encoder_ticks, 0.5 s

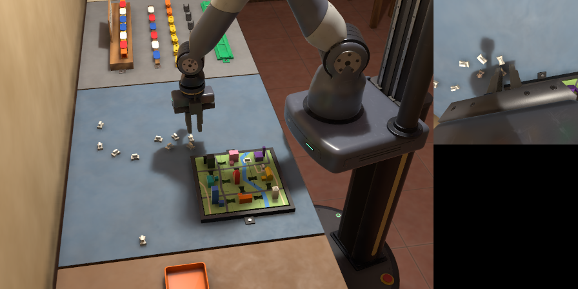R joints 21 44 104 1 33 76, 419 -135 904, 0 1 -100, -99 14 1, 18. Torso joints 589. Base. Camera 753 916 1768, -27 -71 -64, -93 36 -1
2286,2546,3231,2058,2419,2918,18,589,0,0,2048

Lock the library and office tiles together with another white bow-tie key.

2298,2610,3202,2048,2378,2910,18,589,0,0,2048
